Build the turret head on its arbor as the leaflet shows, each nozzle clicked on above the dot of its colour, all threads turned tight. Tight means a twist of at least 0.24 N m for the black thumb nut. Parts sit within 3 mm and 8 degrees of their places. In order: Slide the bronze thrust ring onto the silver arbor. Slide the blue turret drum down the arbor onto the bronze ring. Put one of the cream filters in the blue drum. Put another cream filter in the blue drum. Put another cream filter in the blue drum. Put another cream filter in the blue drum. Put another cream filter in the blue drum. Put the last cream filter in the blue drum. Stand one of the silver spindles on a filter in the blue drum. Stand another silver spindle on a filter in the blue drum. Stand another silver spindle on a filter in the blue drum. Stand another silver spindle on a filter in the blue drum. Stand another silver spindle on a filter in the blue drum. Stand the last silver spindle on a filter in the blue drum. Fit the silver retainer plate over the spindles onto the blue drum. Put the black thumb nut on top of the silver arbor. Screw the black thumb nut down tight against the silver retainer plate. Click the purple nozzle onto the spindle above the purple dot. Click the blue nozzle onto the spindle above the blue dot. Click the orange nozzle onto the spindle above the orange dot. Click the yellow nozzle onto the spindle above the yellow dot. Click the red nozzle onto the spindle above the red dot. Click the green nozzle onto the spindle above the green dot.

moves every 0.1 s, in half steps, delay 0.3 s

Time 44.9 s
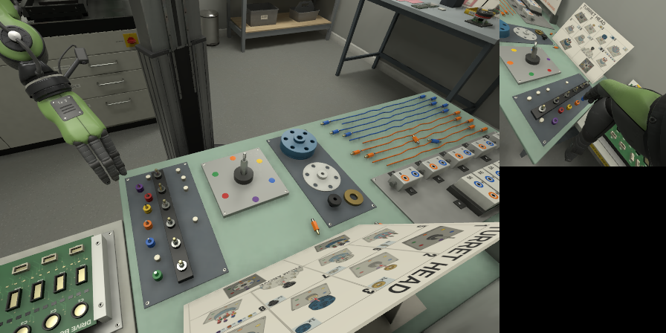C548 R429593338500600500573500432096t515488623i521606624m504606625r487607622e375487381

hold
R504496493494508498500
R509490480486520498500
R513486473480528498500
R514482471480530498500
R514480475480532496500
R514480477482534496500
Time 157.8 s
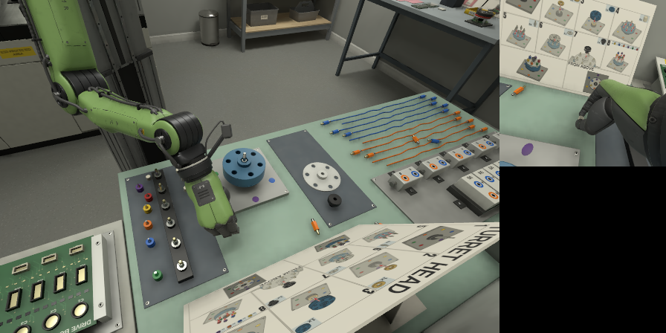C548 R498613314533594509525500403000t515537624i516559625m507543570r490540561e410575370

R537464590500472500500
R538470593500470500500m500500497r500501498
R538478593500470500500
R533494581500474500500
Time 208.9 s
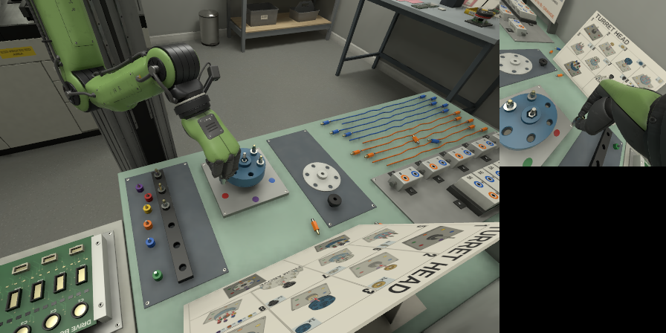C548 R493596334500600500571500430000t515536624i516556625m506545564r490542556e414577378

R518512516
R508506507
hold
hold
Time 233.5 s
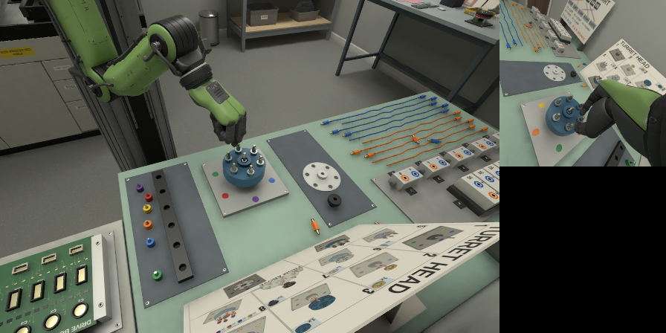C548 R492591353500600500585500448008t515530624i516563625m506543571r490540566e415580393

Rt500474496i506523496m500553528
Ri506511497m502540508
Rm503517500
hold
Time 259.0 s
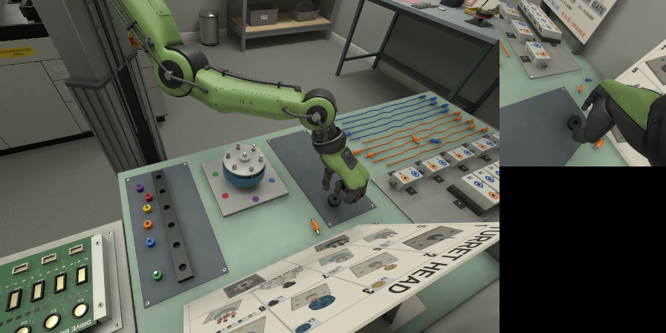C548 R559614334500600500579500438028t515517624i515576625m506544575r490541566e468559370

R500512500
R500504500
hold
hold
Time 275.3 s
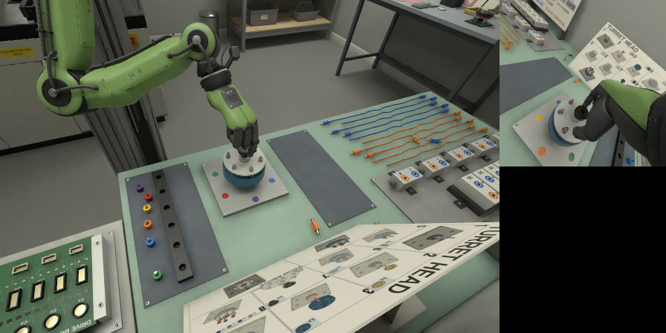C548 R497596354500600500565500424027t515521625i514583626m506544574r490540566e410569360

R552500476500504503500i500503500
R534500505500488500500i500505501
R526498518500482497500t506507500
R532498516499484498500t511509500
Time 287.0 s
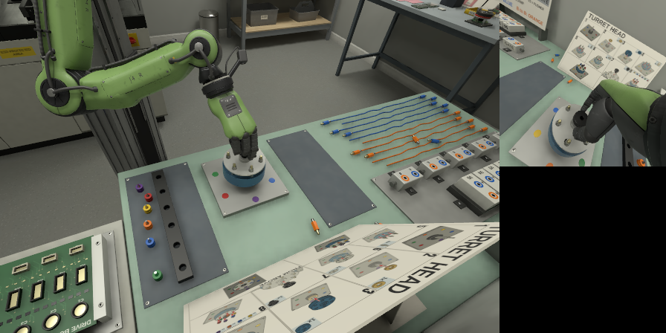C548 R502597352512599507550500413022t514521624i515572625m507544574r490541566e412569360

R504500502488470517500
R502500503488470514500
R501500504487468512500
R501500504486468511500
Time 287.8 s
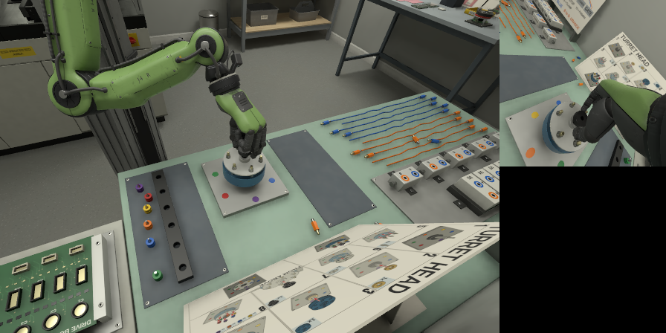C548 R502597352492599489581500441023t514521624i515572625m507544574r491540566e416571363

R501502504486472505500
R500502503488478504500
R500500503492486503500
hold
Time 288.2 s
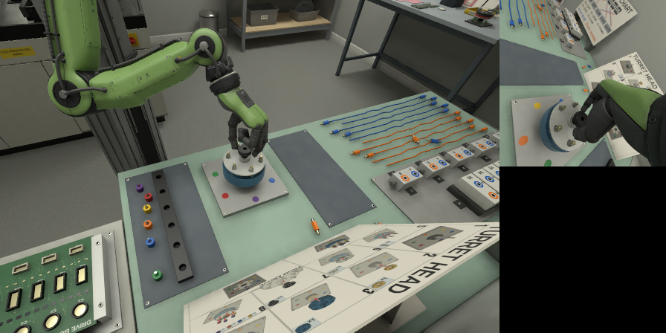C548 R502597353490597477591500460023t514521624i515572625m507544574r491540566e415571363

hold
hold
Rt501504500i500496500
hold
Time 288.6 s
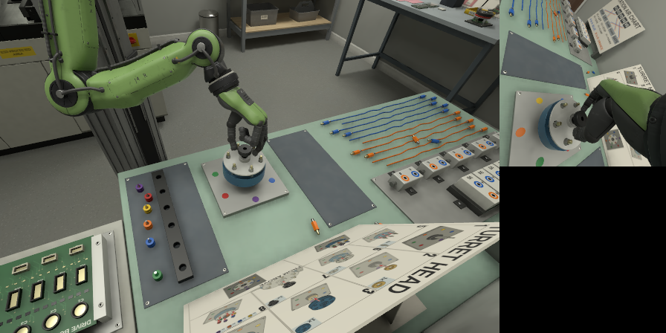C548 R502597353490595471595500470023t514521624i515572625m507544574r491540566e414571364

Ri500496500
Rt500503501i500496500
Ri500501500
Rt501507499i501492498
Rt502524492i503475491m500500498r499500498
Rt504538483i506461482m500500497r500500497
R502500499503506498500t505541480i508459479m500500497r500500497
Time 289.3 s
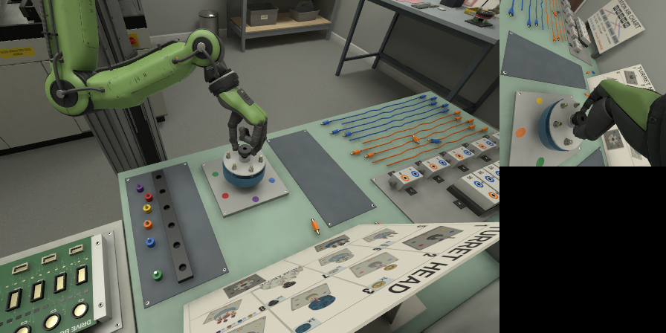C548 R502597353490595471595500470016t515525624i515568625m507544574r490540566e414571364

R502500499509518496500t505542480i509458478m500500497r500500497
R500500497514528495500m500500497r500500497
R501500494515532494500i508458478m500500497r500500497
R501498494514534492500m500500497r500500497
R499498496516534491500
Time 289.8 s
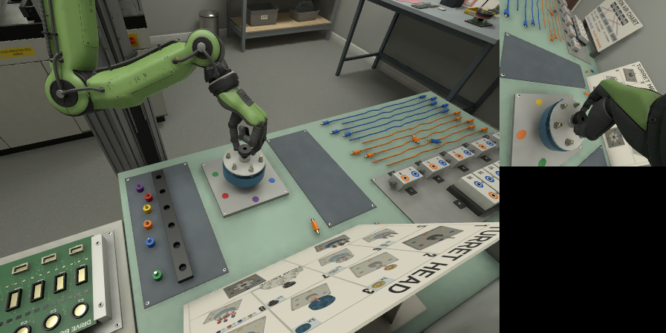C548 R502597353490596474594500465013t515527624i515567625m507544570r490540562e414571364

R498500494516534491500t510542479m500500497r500501497
R498498494514532489500
R496498495513532488500
R496500495513532488500t514542479i507459479m500501498r500501499
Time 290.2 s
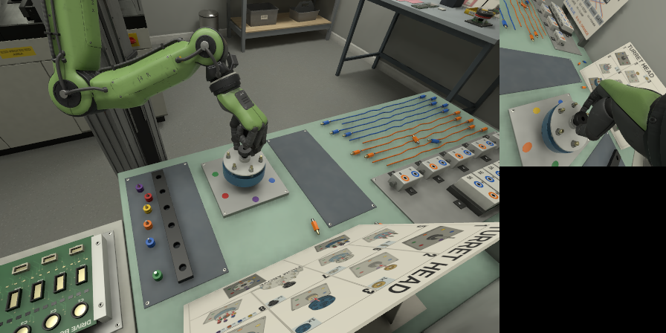C548 R503597353492599487583500444013t510527624i516566625m507544566r490541559e416571363

R495500494513532488500
R494500495512528489500t518542479r500502499
R495500496508520491500
hold
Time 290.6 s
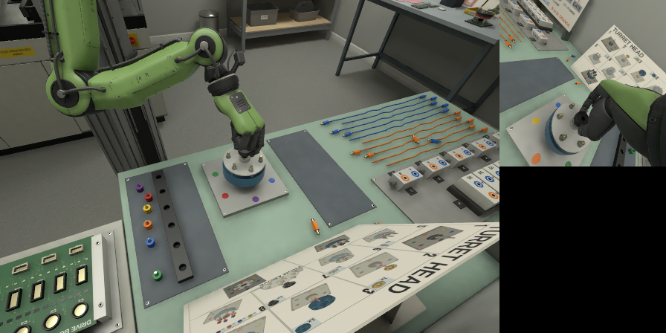C548 R503597353499600498568499427012t506528623i517566625m507544564r490542556e415571362

R498500497502504499500t520541479
hold
hold
Rt511523493i502477492
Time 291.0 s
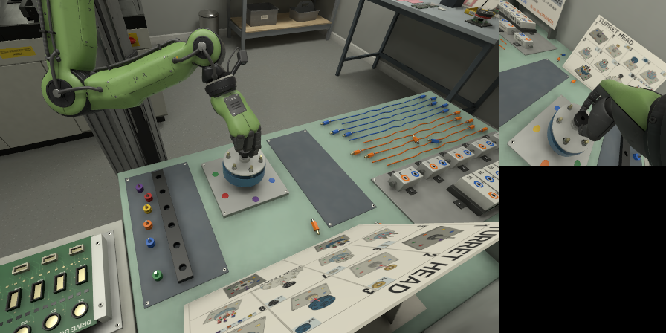C548 R502597353506600504558500418012t506528623i517566625m507545563r490544555e414570361

Rt499500500i500499500
Rt499499500i500501500
Rt500498500i500503500
Rt500497500i500503500
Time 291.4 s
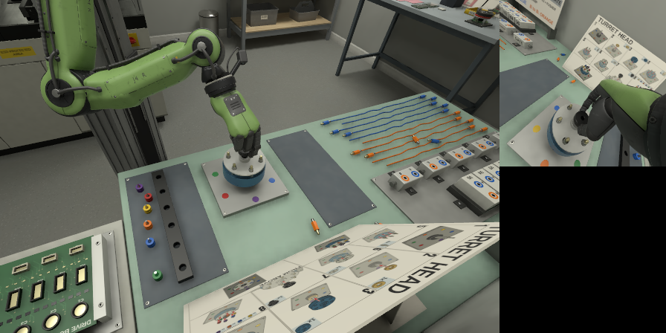C548 R502597352506600504558500418013t507528623i517566625m507545563r490544555e414570361

Rt502493500i499505500m500499503r500499502
Rt505495500i498505500m500499507r500497506
Rt506498501i498502500m500498507r500497507
Rt506501501i499499500m499500506r500498507
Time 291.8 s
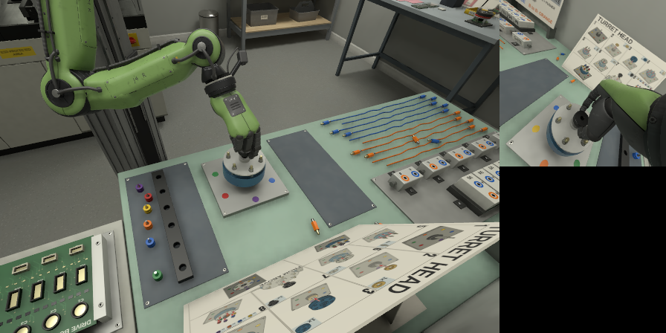C548 R502597352506600504557500418018t506524623i517570625m507545563r490544555e414570361

Rm499500505
Rr500500503
Rt501500500m500500502
Rt501500500
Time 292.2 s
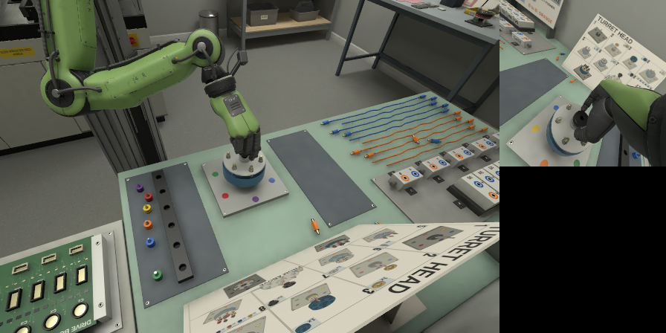C548 R502597352506600504557500418023t512521624i515573625m507543570r490540563e414570361

R500490500500502500500
R498476501500506500500
R500470500500508500500
R501474502500506500500
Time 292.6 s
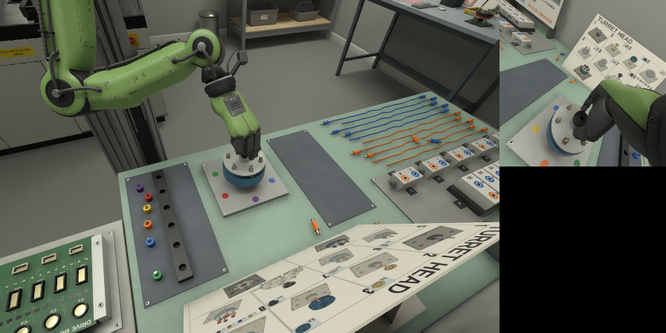C548 R502596352506600504557500418022t515521624i515572625m506543574r490540566e414570361

R500484500500504500500
R500492500
hold
hold
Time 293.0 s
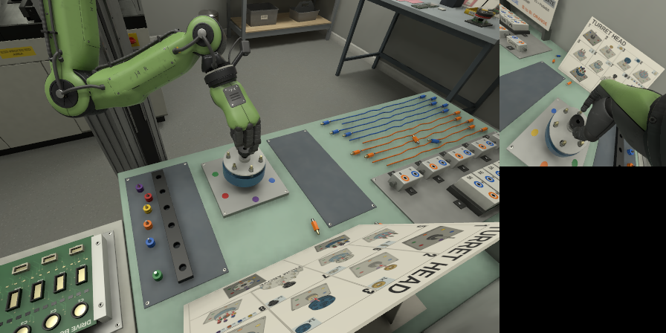C548 R502591352506600504553500415022t515521624i515572625m506543574r490540566e417570360

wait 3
Rt500497501i500505501m500500505
Rt500487502i502514502m499504522
Rt500475501i503525501m498525543
Rt500472498i506526498m498549543
Rt500479497i507518497m501557527
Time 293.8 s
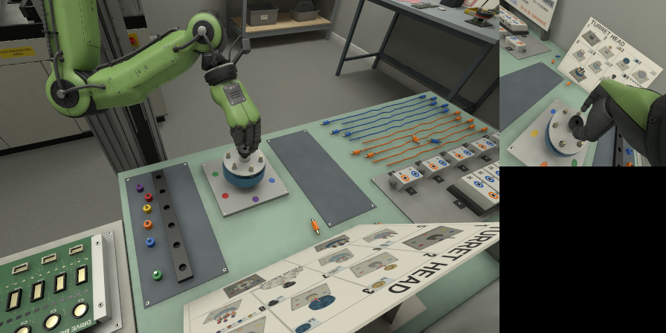C548 R502591352506600504553500415025t515519625i515575626m506543577r490540566e417570360

Rm502536508
Rm502519501
hold
Rm500504500 B500500499
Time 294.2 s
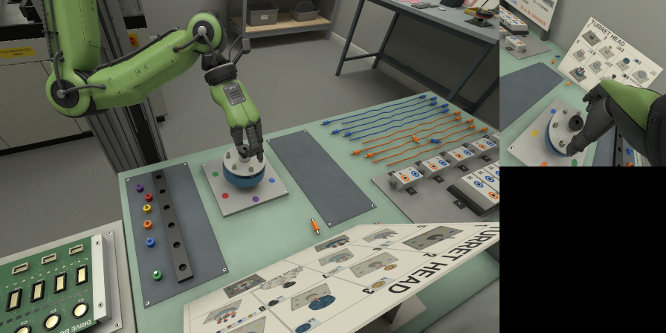C548 R502591352506600504553500415088t515492624i521602626m504588625r490540566e417570360

B500500491
B500500477
R497500500 B500500461
B500500447
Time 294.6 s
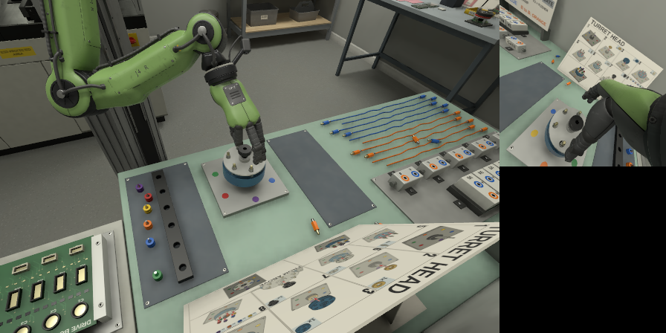C548 R502591352506600504553500415096t515488623i524606624m506606626r490540566e417570360

B500500436
R499500499500502500500 B500500428
B500500426
B500500428
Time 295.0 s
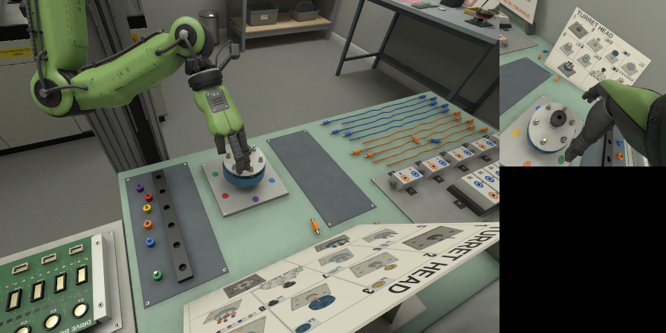C548 R492591344506600503544500410096t515488623i524606624m506607625r490540566e408569360

B500500433
B500500442
B500500455
R502498501 B500500470
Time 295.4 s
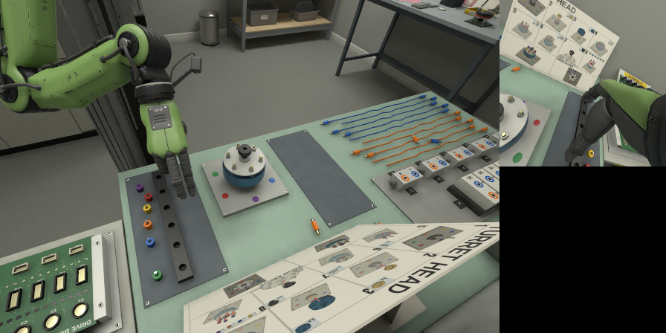C548 R466591327507600502521500402096t515488623i524606624m506607625r490540566e386569363

B500500486
R504500502500498500500
hold
R502500501
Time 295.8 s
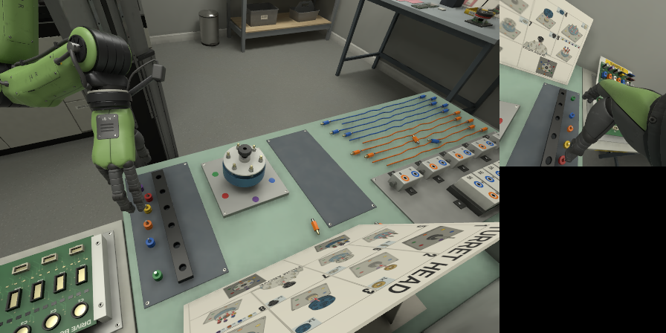C548 R451591321507600501509500400096t515488623i524606624m506607625r490540566e378569366

hold
hold
hold
R496490507500502500500t500512502i500493501m500492500
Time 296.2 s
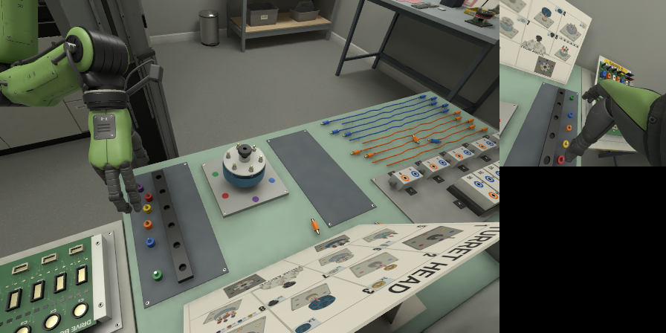C548 R452591322507600501510500400096t515488623i524606624m506607625r490540566e379570366

R489484517t500516502i500489501m500488500
R478500529500490504500t500514501i500487501m500488500
R471524539499476511500t500510500i500489500m500488500
R468538544498466513500t500509500i500489500m500488500
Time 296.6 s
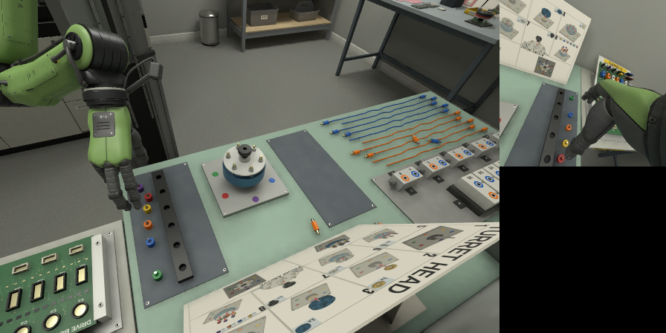C548 R451589323507600501509500400086t515498625i524598626m506599625r490540566e378569366

R472542542496462512500t500511500i500490500m500488500
R475544539497460510500t500511500i500489500m500488500
R479542536497460510500t500509500i500489500m500488500
R481542533495462509500t500509500i500488500m500488500
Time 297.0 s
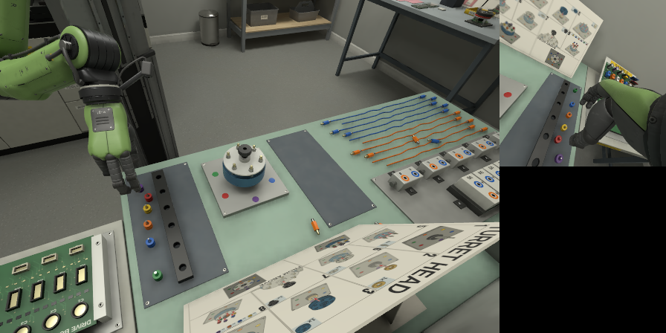C548 R444596331499600500530500405059t515511625i524584626m506584625r490540566e367568372

R483546529495462509500t500509500i500488500m500489500
R485552526497466505500t500509500i500493500m500494500
R486554522498472504500t500505500i500496500m500496500
R490544515499482502500t500503499i500497499m500498499
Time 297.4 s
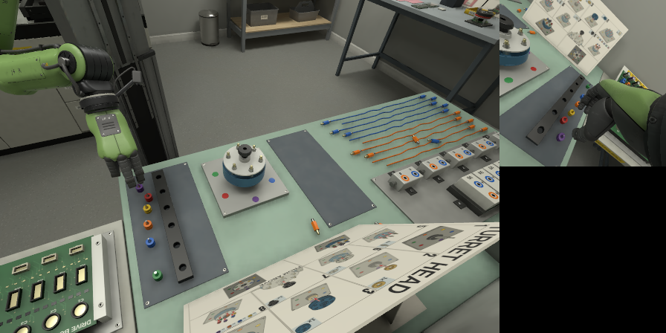C548 R440605338493600495556500417032t515522625i524569626m506569626r490540566e357565378

R496528507500490500500i500499500m500499500
R501514503
Ri500501500
hold
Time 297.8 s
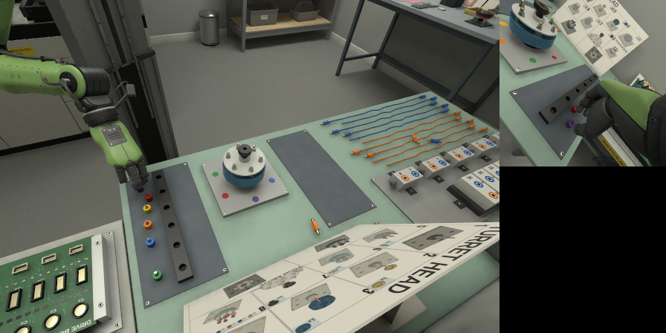C548 R438613341492599493567500426022t515528624i524565625m506565625r490540566e354564383

hold
R499516502500496500500
R498532504500494500500
R498536504500494500500
R499526502
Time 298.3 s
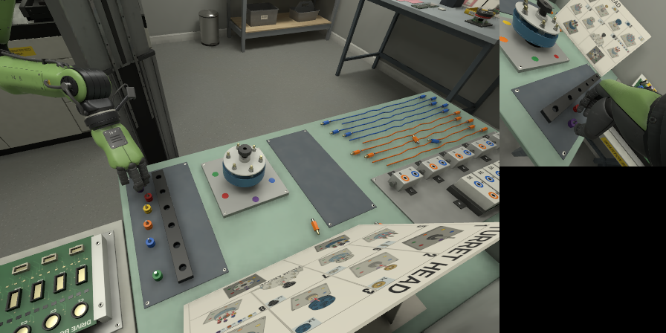C548 R438614341492599493568500427023t515528624i524565625m506566626r490540566e354564384

R500514500500498500500
R500506500
hold
hold
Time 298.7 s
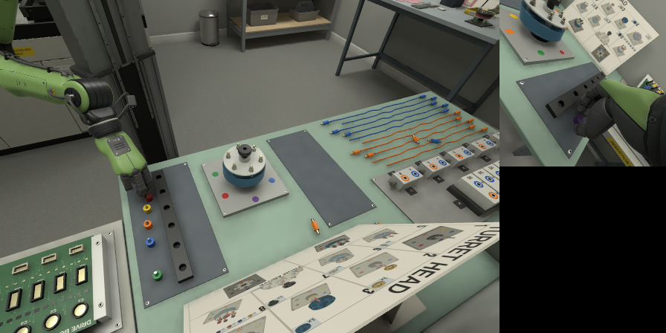C548 R437621341492599493570500429023t515528624i524565625m506566626r490540566e354565386

Rt500504500i500495500m500495500
hold
Ri500495500m500494500
Rt500503501i500495500m500494500
Rt500503501i500495500m500494500
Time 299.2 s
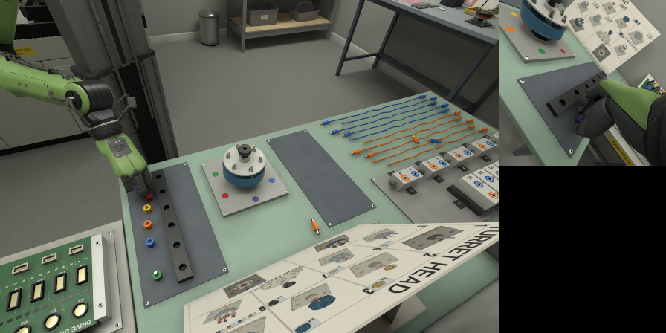C548 R437621341492599493571500429019t515530624i524563625m506563626r490540566e354565386

Rt500499500i500495500m500499499
Rt500502499i500498500m500498499
Rt501512496i499496498m500495497
Rt502521494i498493497m500491496r500500497
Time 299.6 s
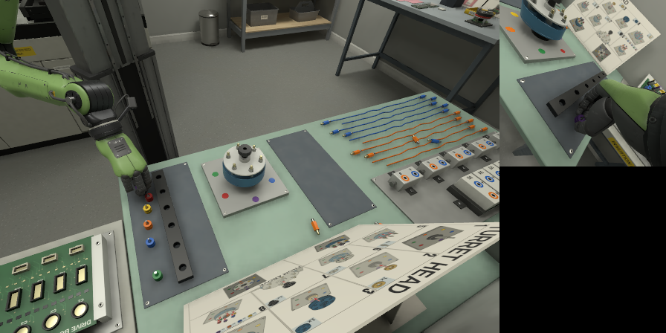C548 R437621341492599493571500429011t515531625i524558626m506558626r490540566e354565386

Rt502519494
R503484499500502500500r500500497
R506456501500506500500i498492497m499491496r500500497
R522432500498508499500
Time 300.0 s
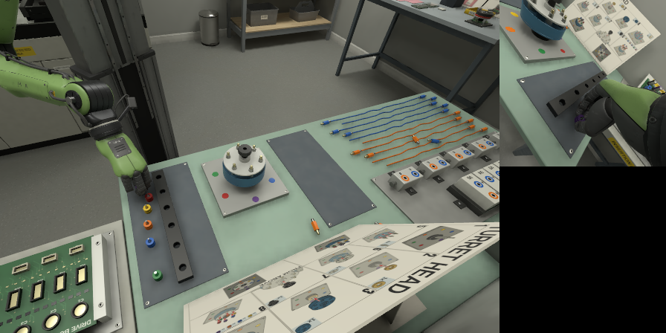C548 R437621341492599493571500429009t515533624i524557625m506557625r490540565e354565386

R548422502500508500500r500500497
R575430503500500500500t502519493i498490496m500490495r500501497
R597450505500490500500t502520493
R610466505500480500500r500501498
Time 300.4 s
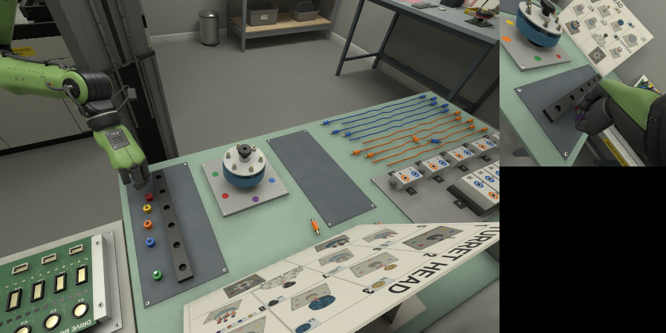C548 R440611341493599493568500426008t515534624i524557625m506557625r490540561e358567384

R613474504500474500500r500501498
R613476504500472500500
R612476506500472500500
R612476506500472500500
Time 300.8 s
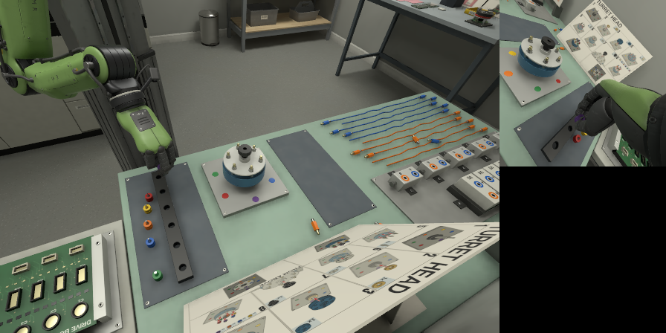C548 R461601342493599492574500433008t515534624i524557625m507557625r490542557e385578388

R614476506500472500500
R609480506500472500500t502522492i497489496m499489495r500501499
R605484506501474498500t502523492m499488495
R585494505499480497500
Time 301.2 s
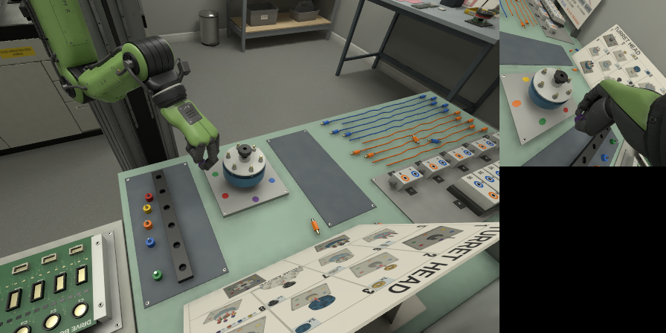C548 R481597342494599491585500447008t515534624i524557625m507557625r490542556e405580390

R556504504501488498500
R529510504500494500500
hold
hold
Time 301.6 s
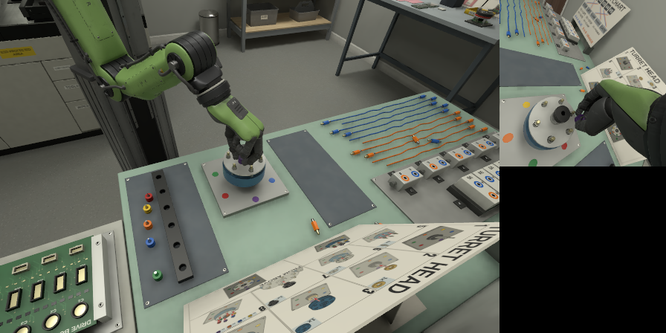C548 R502594343496599490593500463008t515535624i524557626m507557626r490543555e426577390

hold
R502506501
R503510499
R501514498
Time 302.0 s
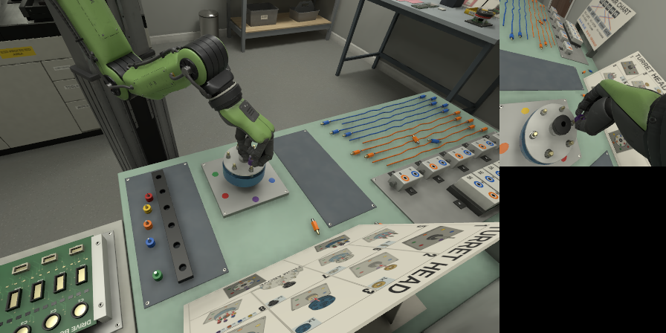C548 R506595343496599490594500466008t515535624i524557626m507557626r490543555e428576390

R500512500
R500510500
R500508500
hold
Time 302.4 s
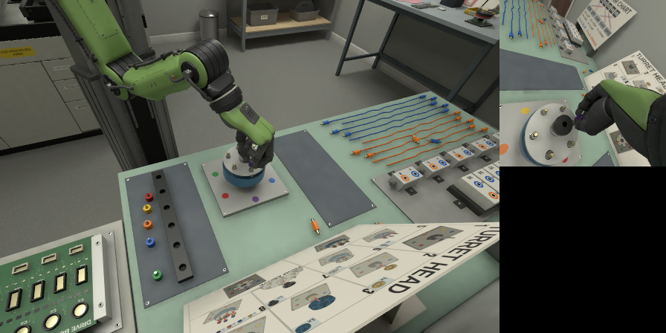C548 R506597343496599490594500466008t515534624i524557626m507557626r490543555e428576390

R500506500
R500506500500500500500
hold
hold
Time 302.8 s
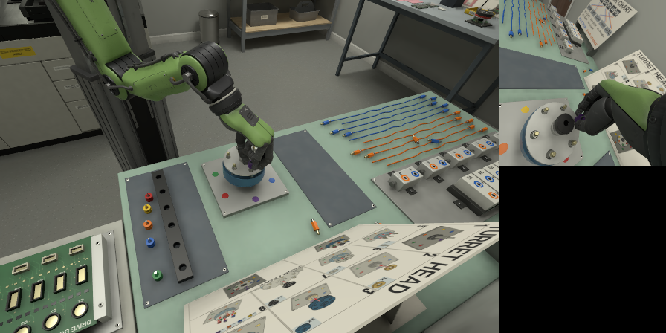C548 R506598343496599490594500465008t515534624i524557626m507557626r490543555e428576390

R502514501
R500522500
R500524500
R500526500502502501500t504522491m499488494
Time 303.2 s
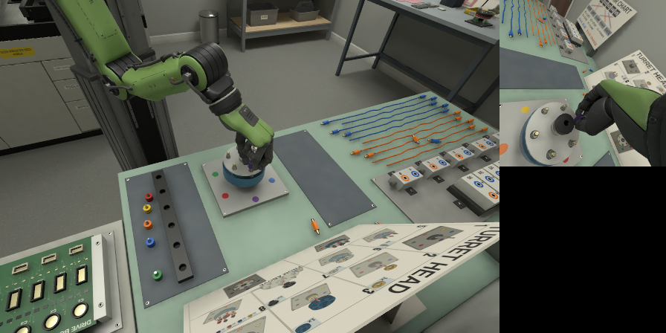C548 R506598343497599490594500465008t515534624i524557626m507557626r490543555e427576390

hold
R500514500
R500504500
R500494500
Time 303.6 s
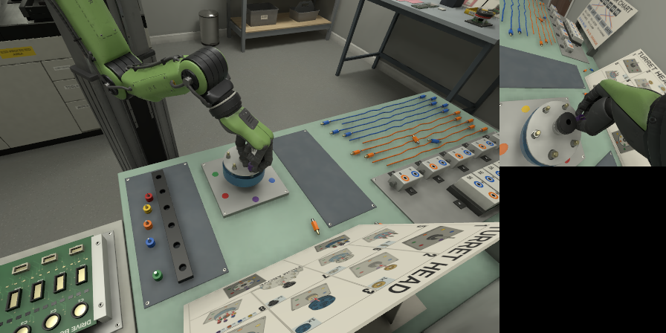C548 R506600343497599490594499465007t514534624i524556625m506556625r490543555e427576391

R500494500
hold
hold
hold
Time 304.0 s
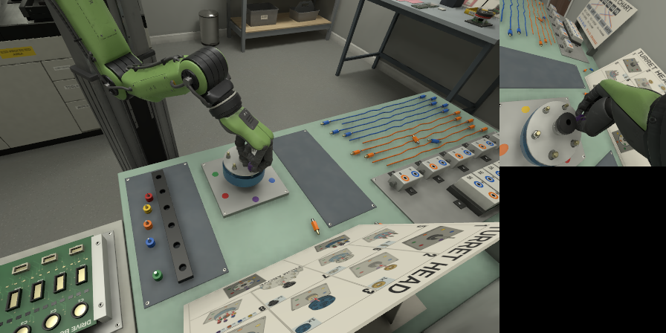C548 R506599343497599491594500465008t515534624i524556625m506556625r490543555e427576391

Rt502518494i498492496m499492496
R500498500t501506499i499497499m500497499
Rt500499500i500501500m500501500
R500494500t500498500i500502500m501502500
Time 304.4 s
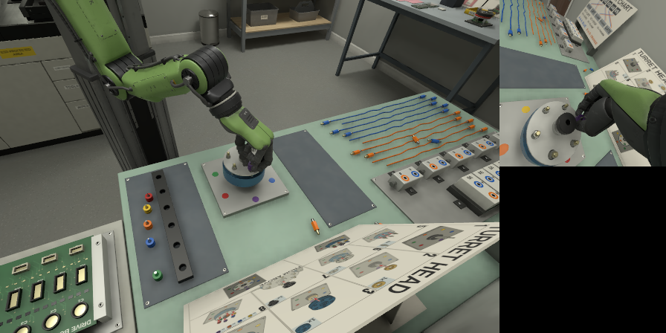C548 R506599343497600491594500465008t515534624i524556625m506556625r490543555e427576391

R493476496t500497500i500503500m500503500
R485458490500506500500t500496500i500504500m500504500
R467464476503516499500t500498500m500503500
R451482464503526499500t500500499i500503500m500503500r500498504
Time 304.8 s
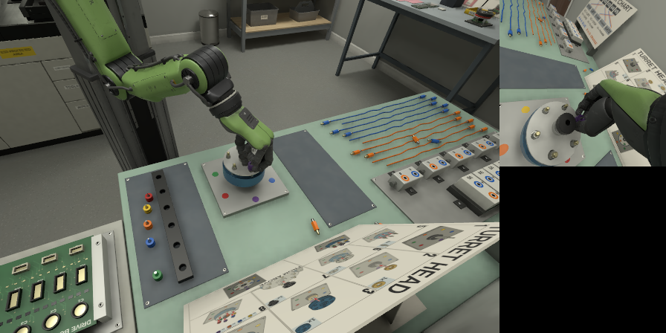C548 R506599343497599491594500465012t515531625i524558626m506558626r490543555e427576390

R441500456505534498500t500501500r500497506
R440510456506538496500t500501500r500498508
R440518458506538496500
R443518457505538496500r500500504
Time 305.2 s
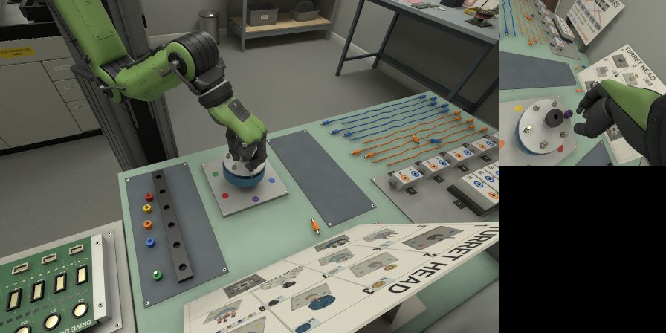C548 R499592338496600492588499452018t515529624i524563625m506562626r490542557e421577384

R443518457505538496500
R442518459505536496500r500500502
R442518459505536496500
R442518459505536496500
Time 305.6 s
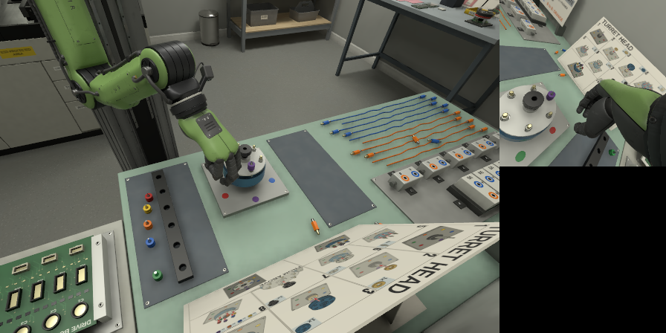C548 R488595330498600497574500432018t515530624i524563625m506563626r490540564e412577380

R444518460503538495500
R442520459503538495500
R442518459503538495500
R442518459501538494500
